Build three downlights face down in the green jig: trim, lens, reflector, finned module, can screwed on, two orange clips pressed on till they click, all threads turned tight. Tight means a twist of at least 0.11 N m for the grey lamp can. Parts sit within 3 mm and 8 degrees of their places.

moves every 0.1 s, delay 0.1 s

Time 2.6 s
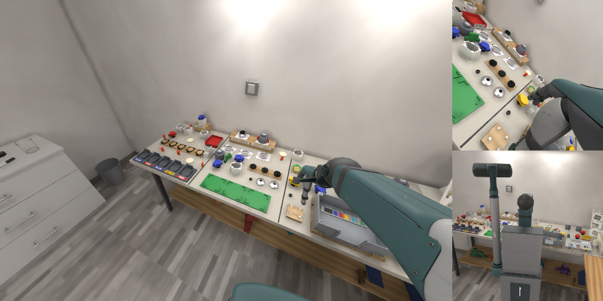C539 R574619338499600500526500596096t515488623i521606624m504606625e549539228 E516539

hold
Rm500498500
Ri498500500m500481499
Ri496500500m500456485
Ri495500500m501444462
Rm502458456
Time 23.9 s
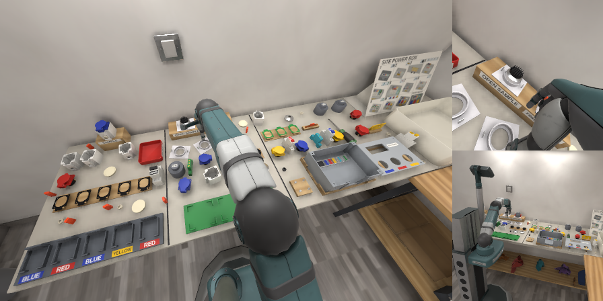C556 R473633367494600498472500596046t515505624i515588625m506544573e519567260 E576555

R501516497501495497500t500501500
R503532495502491494500
R502538496502493495500
R501533498501497498500
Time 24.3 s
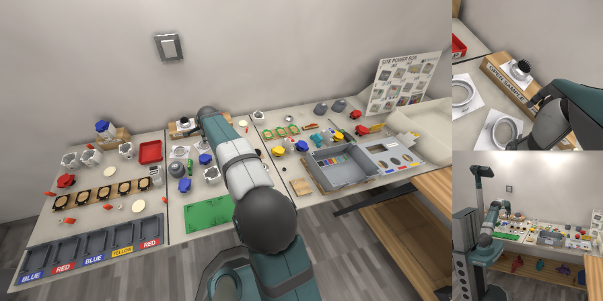C556 R474642366499600500465500594046t515505624i515589626m506544574e519567260 E576555

R500528499
R500524500
R500517500
R500512499
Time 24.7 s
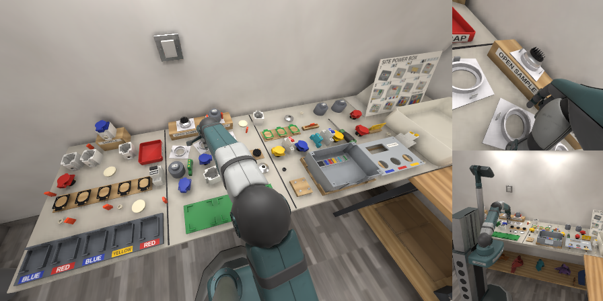C556 R474653366500600500464500593046t515505624i515588626m506544574e518571262 E576555

hold
R500501500
hold
Rt500504500i500496500
hold
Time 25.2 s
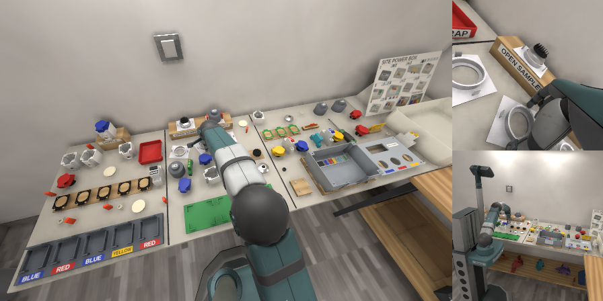C556 R474655366500600500464500593046t515505624i515588626m506544574e517572263 E576555

Rt500504500i500496500
Rt500504500i500496500
Ri500496500
Rt500503500i500496500
Rt500501500i500498500
Rt501505500i501495500m500500499
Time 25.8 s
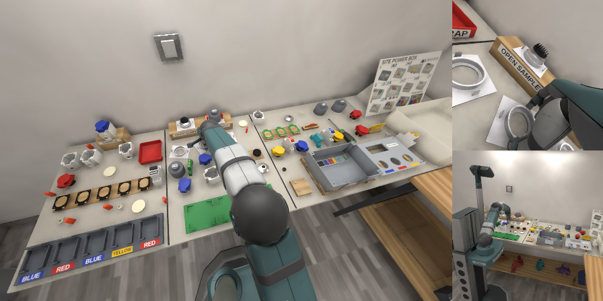C556 R474655366500600500464500593038t515510625i515582626m506544574e517572263 E576555

Rt501509499i501491499m500500497
Rt501510499i501490499
Rt500511499i500489499m500500497
Rt500512499m500500497
Rm500500497
Ri501489499m500500497
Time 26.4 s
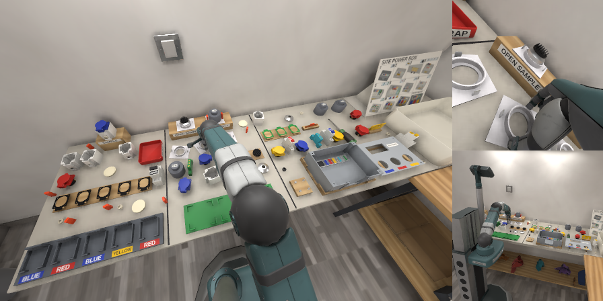C556 R474655366500600500464500593036t515512624i515581625m506544569e517572263 E576555

hold
R500493500m500500497
R500482500
R501467499
R501455499m500501498
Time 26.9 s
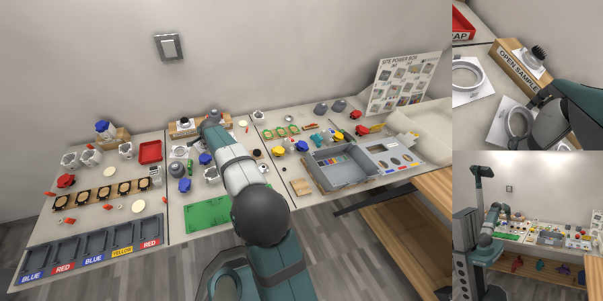C556 R474652366500600500464500593036t515512624i515581625m506544566e518571262 E576555

R507451493500501500500
R516457482500502500500
R527468470500503500500
R534483463499504500500
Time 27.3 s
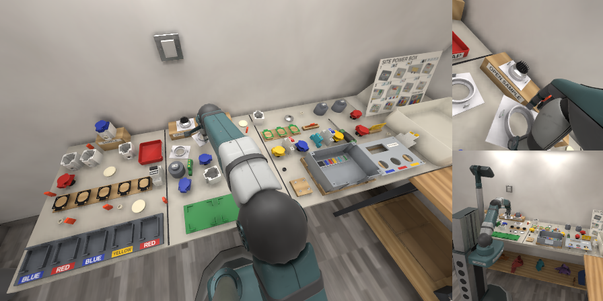C556 R477634363500600500465500594036t515512624i515581625m506545564e521561256 E576555

R538494460499504500500
R539499458499505500500
R539500458499505500500
R539500458499505500500
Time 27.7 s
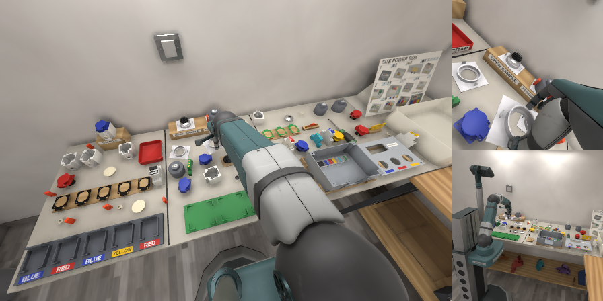C556 R492629347499600500471499596036t515512624i515581625m506545564e529546241 E576555

R540500459499506500500
R540500459499506500500
R540500459499507500500
R540501458499507500500
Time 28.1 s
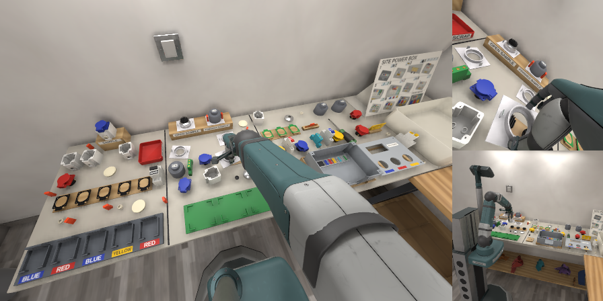C556 R507629331499600500479499598036t515512624i515581625m506545564e536537226 E576555

R540500458499508500500
R540500459499508500500
R540503460499508500500
R539510461499509500500
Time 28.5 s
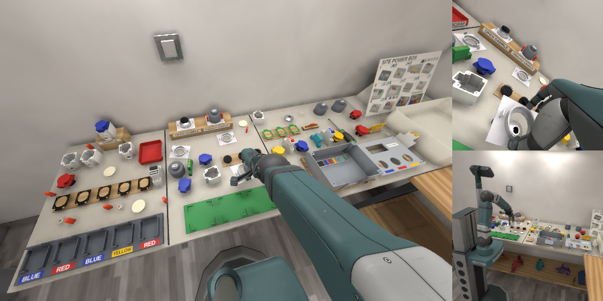C556 R523629314498600500489499599036t515512624i515581625m506545564e541532210 E576555

R534522467499508500500
R526535476499506500500
R516539486500504500500
R509533493500502500500
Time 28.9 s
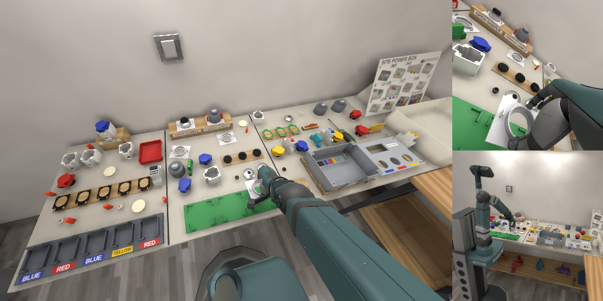C556 R536637300497600500500500600036t515512624i515581625m506545564e543531202 E576555

R504521497
R502510499
hold
hold
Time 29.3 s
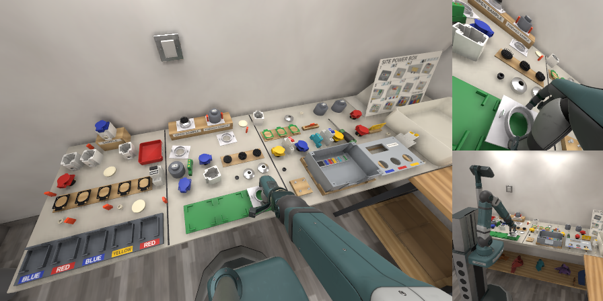C556 R538647298497600500502500600036t515512624i515581625m506545564e543532207 E576555

hold
hold
R502507498500500499500
R503513496
R503514496
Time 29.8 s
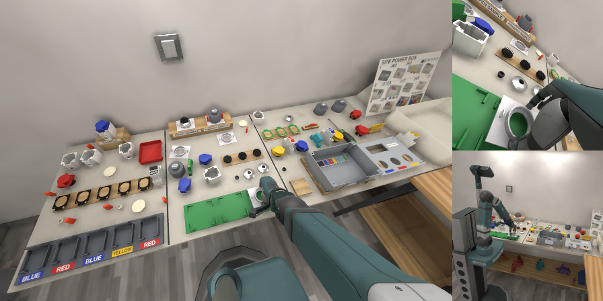C556 R539649298498600500502500600036t515512624i515581625m506545564e543532208 E576555

R501510497t500508500i501492500m500500499
R501505498t500503500i500497500
R500502500t500499500i500501500m500500501
Rt500497500i500503500m500500501
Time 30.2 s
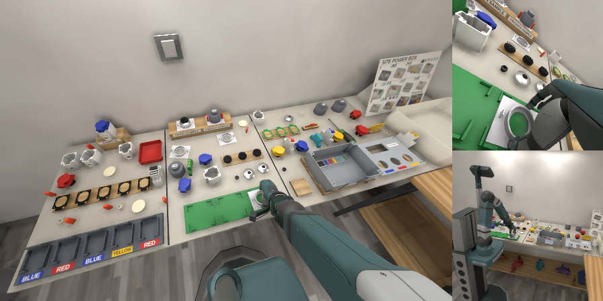C556 R539653297498600500502500600037t515511624i515582626m506545563e543532211 E576555

Rt500495500i500505500
Rt500493500i500508500m500499504
Rt500495500i500505500m500500506
Rm500500506
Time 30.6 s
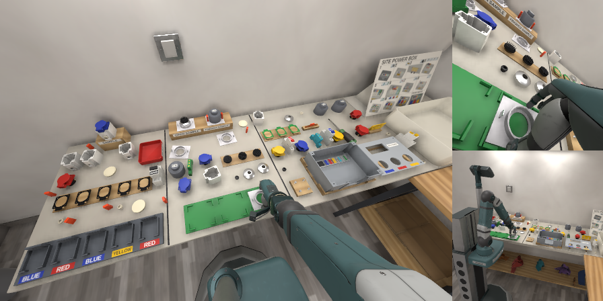C556 R539653297498600500502500600046t515505624i515589626m506544566e543533211 E576555

Rm500500506
hold
R500499500m500499503
R500498500
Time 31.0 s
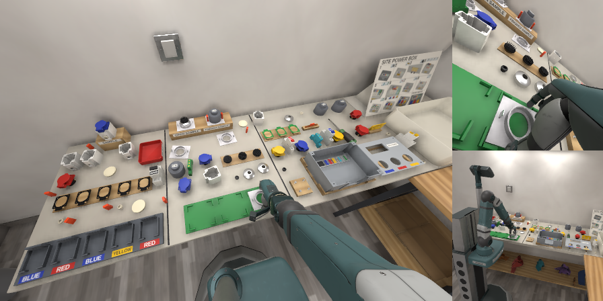C556 R539653297498600500502500600048t515503624i515590626m506544573e543533211 E576555

R500497500m500500501
hold
hold
hold
R500488503
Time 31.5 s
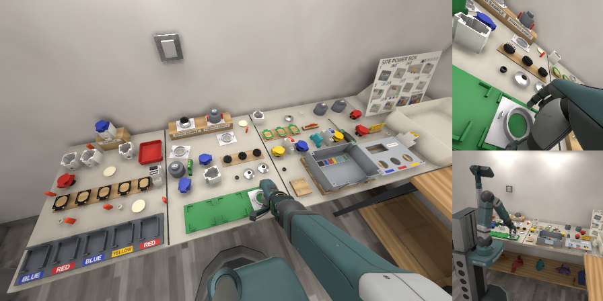C556 R539652297498600500502500600048t515504624i515590626m506544574e543532211 E576555

R500474507
R497460508500499500500t500505500i500496500m500500499
R494454509500498500500t501500500i500501500m500500501
R488462523500496500500t500504500i500496500m500500499
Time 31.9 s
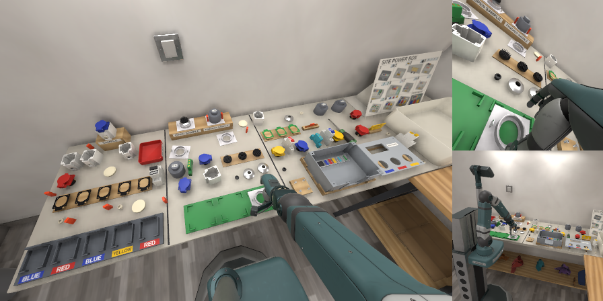C556 R539643299498600500502500600047t515504624i515589626m506544574e543531204 E576555

R482475539500495500500t500499500i500501500m500500501
R478490550499495500500i500499500
R477496552500495500500t500499500i500501500
R477499552501495500500
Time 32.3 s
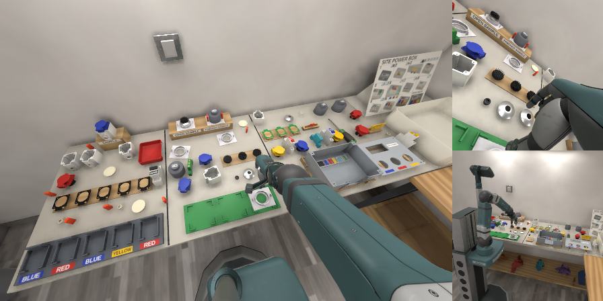C556 R532631313499600499496501600045t515506624i515588626m506544574e543532209 E576555

R476501552501495500500
R476501552501496500500
R476501552501496500500
R477501553501496500500
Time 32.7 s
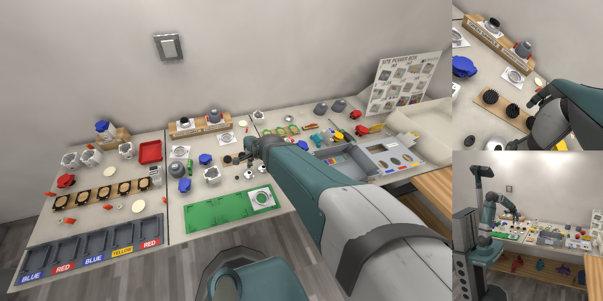C556 R523631334499600499489501599045t515505624i515588626m506544575e540538228 E576555

R476501553501497500500
R477500553501497500500
R477500552501497500500
R477501551501497500500
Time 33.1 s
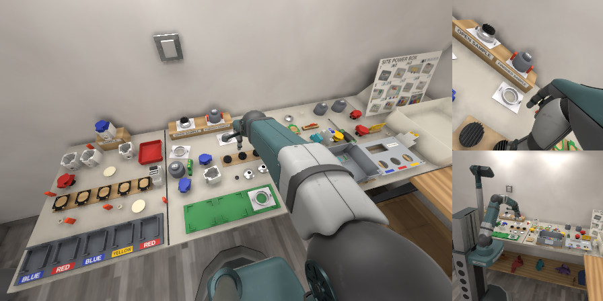C556 R512631358500600499484501599045t515505624i515588626m506544575e534552250 E576555

R478501549501498500500
R482501540501498500500
R487500530
R493500516
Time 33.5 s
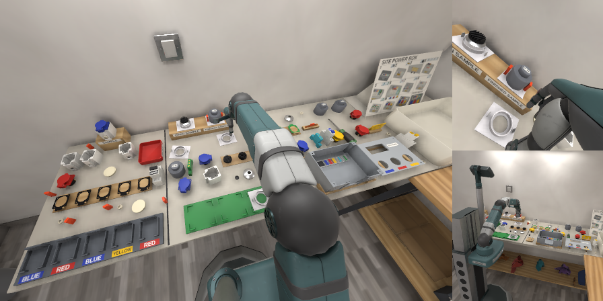C556 R505631374500600499481501598045t515505624i515588626m506544575e531564261 E576555

hold
R500500500501500500500
hold
R500503500
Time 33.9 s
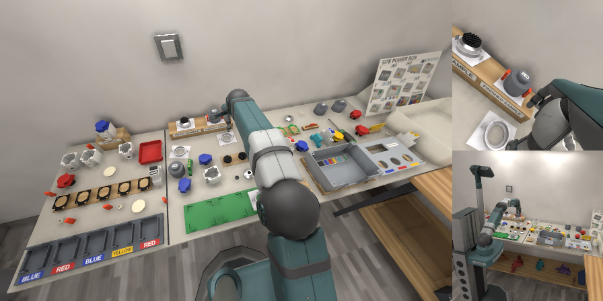C556 R503631379500600500480500598045t515505624i515588626m506544575e529569265 E576555

R500519498
R500537497
R500547497
R499545499
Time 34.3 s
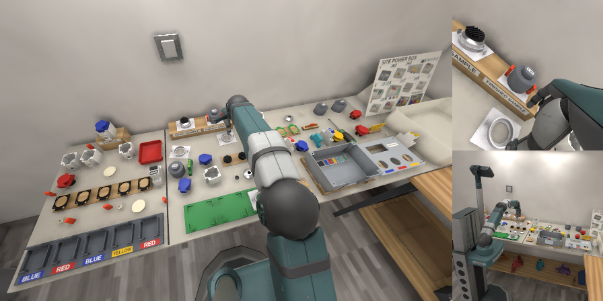C556 R503638378500600500480500598045t515505624i515588626m506544575e529570265 E576555

R500536499
R500525500
R500513499
R500504500
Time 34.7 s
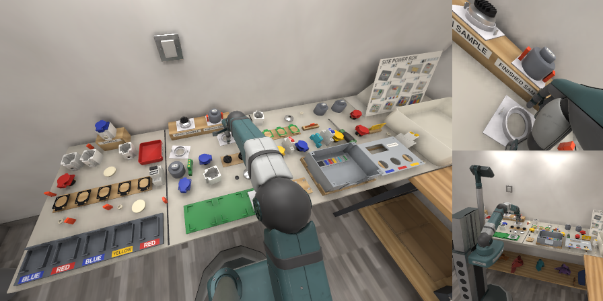C556 R503654378500600500480500598045t515505624i515588626m506544575e529574268 E576555

hold
Rt500504500i500496500
hold
Rt500504500i500496500
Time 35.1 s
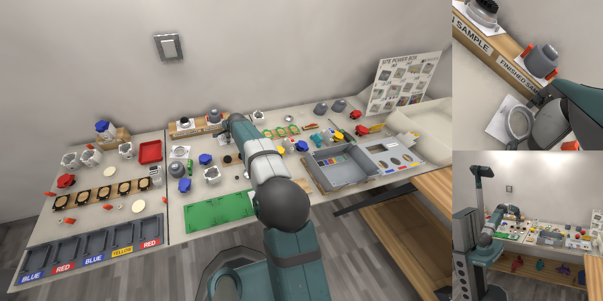C556 R503655378500600500480500598043t515507624i515586626m506544575e529575268 E576555

Rt500504500i500496500
Rt500504500i500496500
Ri500495500
Rt500501500i500498500m500500499
Rt501505500i501494500m500500498
Rt501510499i501491499m500500497
Ri501490499m500500497
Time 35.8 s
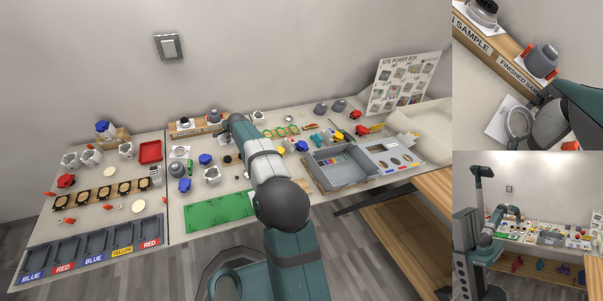C556 R503655378500600500480500598037t515511624i515581626m506544573e529575268 E576555

Rt500512499i500489499m500500497
Rm500500497
Ri501489499m500500497
Rm500500497
hold
R500497499m500500497
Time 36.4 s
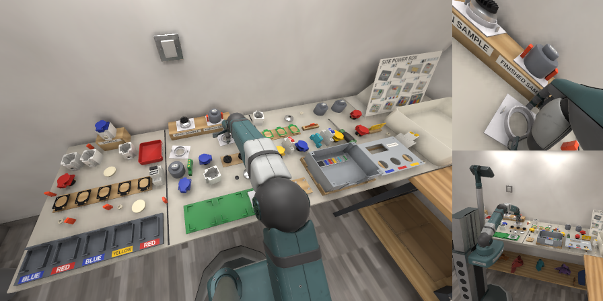C556 R503655378500600500480500598036t515511624i515581625m506544568e529575268 E576555

R500486499
R500472500m500500497
R500456500
R500448496
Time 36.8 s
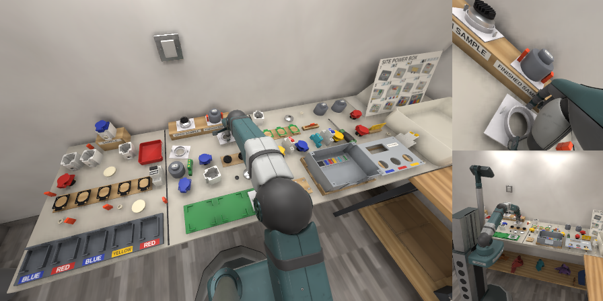C556 R503649378500600500480500598036t515511624i515581625m506544565e529573267 E576555

R501450481500501501500t501511499m500501498
R503460464500502502500
R504476449499502502500
R504489442499502502500
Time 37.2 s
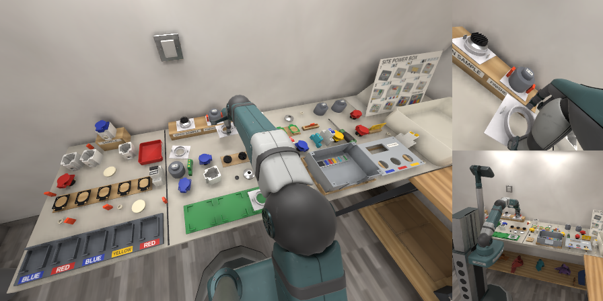C556 R503631371499600500481499598036t515511624i515581625m506545563e530560258 E576555

R504498439499501502500
R504500438499501502500
R503500439499501502500
R503501439499501502500
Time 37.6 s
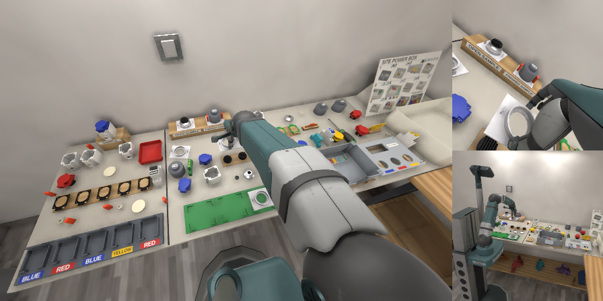C556 R505628344495600500484499599036t515511624i515581625m506545562e535541234 E576555

R503501439498501502500
R504501438498501502500
R504500439
R503501439499500502500
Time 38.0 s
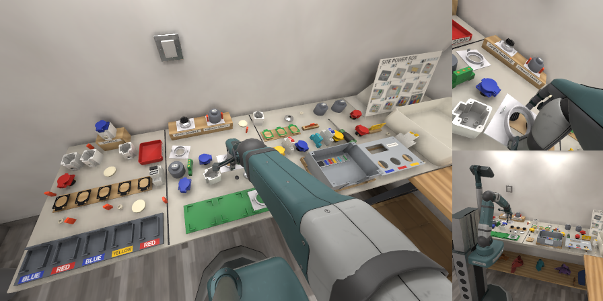C556 R507628319492600500485499599036t515511624i515581625m506545562e539533213 E576555

R503505439499500502500
R502513443499500502500
R500528460
R498541476498500501500
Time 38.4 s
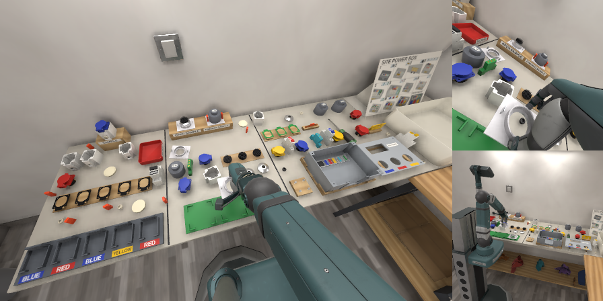C556 R509630298490599500485499599036t515511624i515581625m506545562e542531199 E576555

R499540485
R502529486
R502514490
R501505496
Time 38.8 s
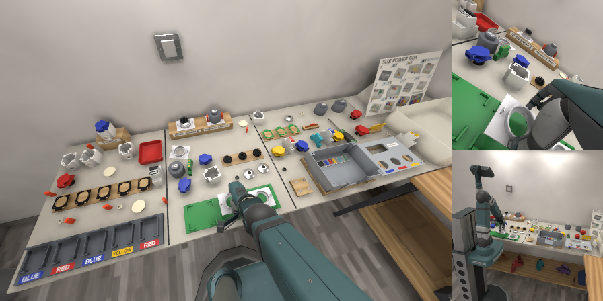C556 R509645289489599498485500599036t515511624i515581625m506545562e541531202 E576555

R500501500500500500500
hold
R500501500
R500508500
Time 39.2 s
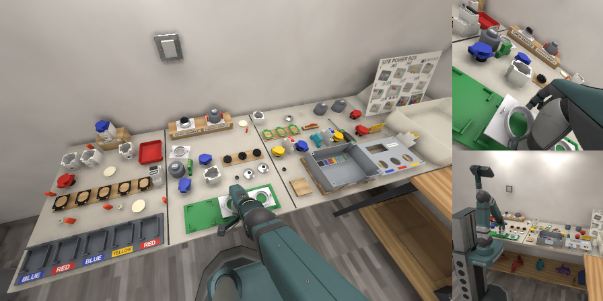C556 R509646289489599498485500599036t515511624i515581625m506545562e541531203 E576555

R500516500
R501517501
R501513501t501508500i500492500
R500506500t500503500i500497500
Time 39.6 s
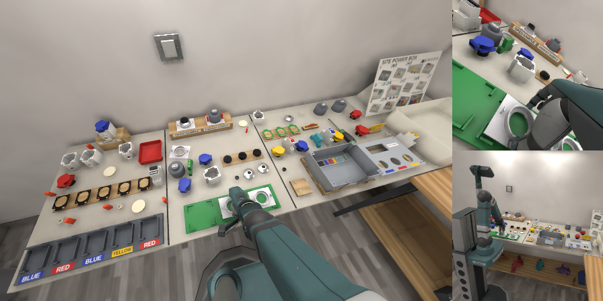C556 R509652289489599498485500599037t515511624i515581625m506545562e540532207 E576555

R500502500t500499500i500501500
Rt500497500i501503500
Rt500495500i500505500
Rt500493500i500508500m500499505
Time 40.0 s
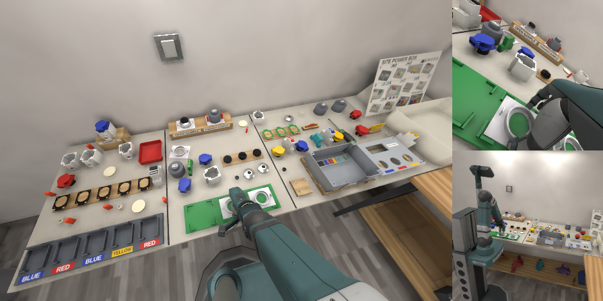C556 R509653289489599498485500599040t515509624i515584626m506545562e539532209 E576555

Rt500495500i500506500m500499506
Ri500503500m500501507
Rm500500506
Rm500500505
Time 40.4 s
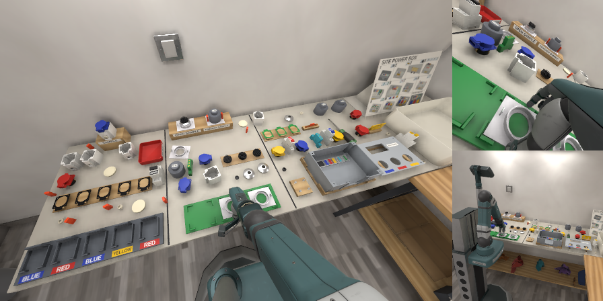C556 R509653289489599498485500599049t515503624i515590626m506544569e539532209 E576555

R500499500m500499504
R500498500t500501500
R500497500
hold
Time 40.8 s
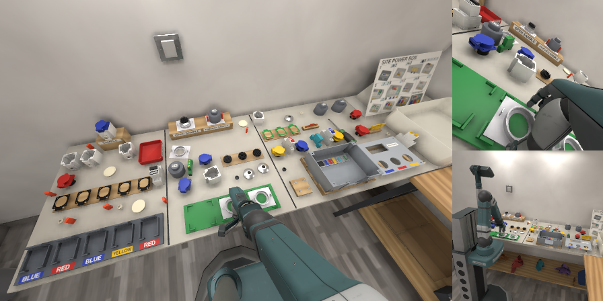C556 R509652289489599498485500599048t515504624i515590626m506544574e539532209 E576555

hold
hold
R498490506
R496477512i500501500
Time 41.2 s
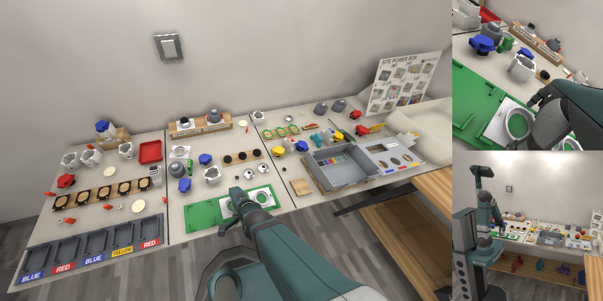C556 R509651290489599498485500599048t515504624i515590626m506544574e540532208 E576555

R499462512500501500500t500505500i500497500
R505455509500502500500t500502500i500498500
R515460517501504500500t500504500i500497500
R522473530500506499500t500499500i500500499
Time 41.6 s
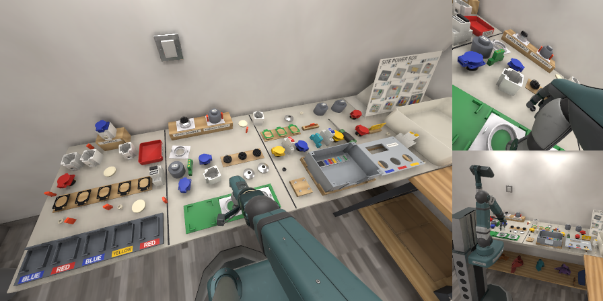C556 R510636294489599499487500599044t515507624i515588626m506544574e542531200 E576555

R526486542500507499500
R526495547500507499500i500501500
R526499549500506499500
R526501551500506499500
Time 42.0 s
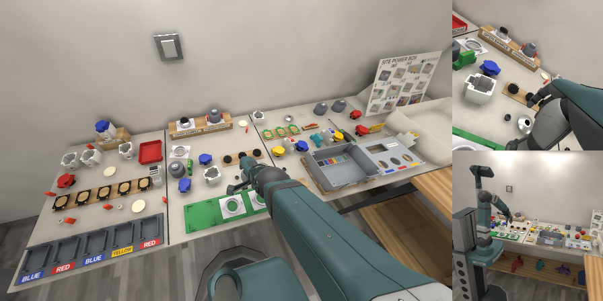C556 R519631311490599499497500600045t515506624i515589625m506544574e541532207 E576555

R526501551501505499500
R527500550501505499500
R527500550501504499500
R526501549501504499500
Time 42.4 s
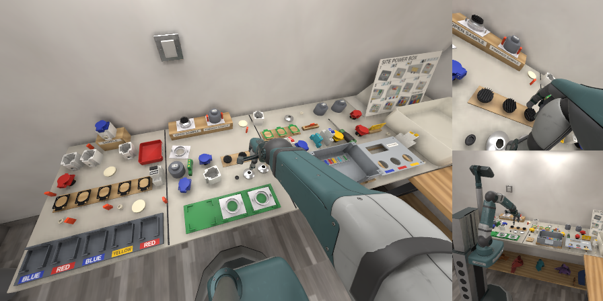C556 R529631331491600500505501600045t515506624i515589625m506544574e541536223 E576555

R525501549501503499500
R524500546501503499500
R520500537501502499500
R515500527
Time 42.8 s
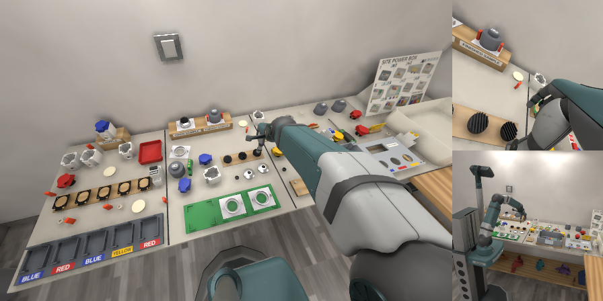C556 R538631351493600500509501600045t515506624i515589625m506544574e543543239 E576555

R508500514
hold
R501500500500500500500
hold
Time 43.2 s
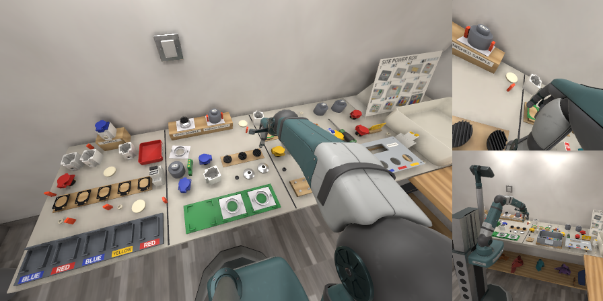C556 R541631356494600501510500600045t515506624i515588625m506544574e544547244 E576555

hold
hold
B501500506
B504500517
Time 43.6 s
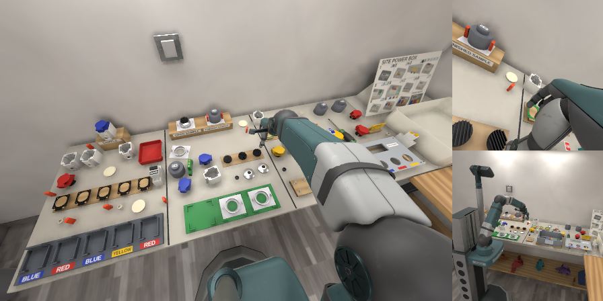C556 R541631356494600500510500600045t515506624i515588625m506544574e544547245 E576555

B507500532
B510500544
R499500500 B512501555
B515501564
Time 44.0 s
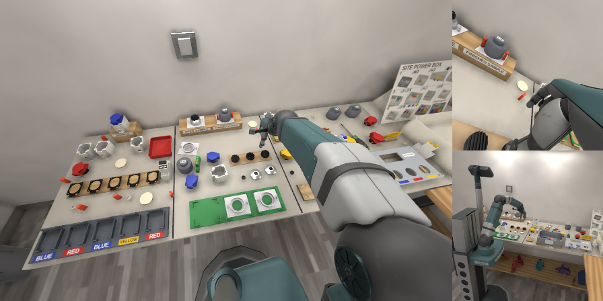C556 R541631356494600500510500600045t515506624i515588625m506544574e545547244 E576555

R499500500 B516501571
B517501576
B518501580
R499499500 B519501582
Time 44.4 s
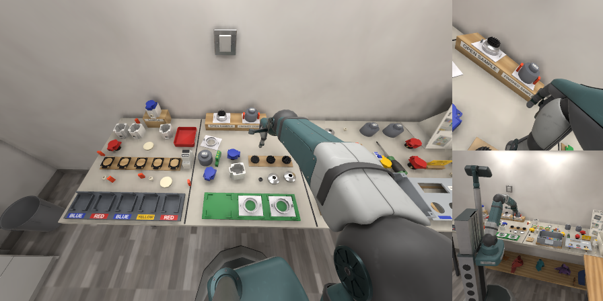C556 R541631356494600500510500600045t515506624i515588625m506544574e545547244 E576555

B519501582
B518501579
B517501574
B515501566
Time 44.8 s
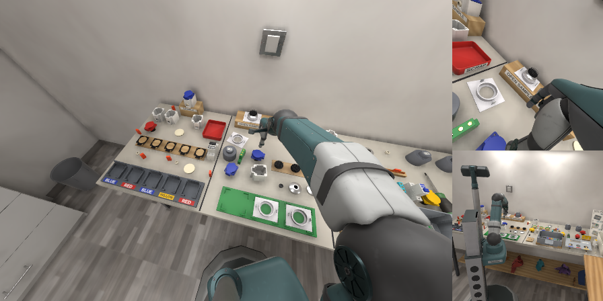C556 R541631356494600500510500600045t515506624i515588625m506544574e545547244 E576555

B513501558
R500500500 B510501547
B508501535
R501500499 B505500522
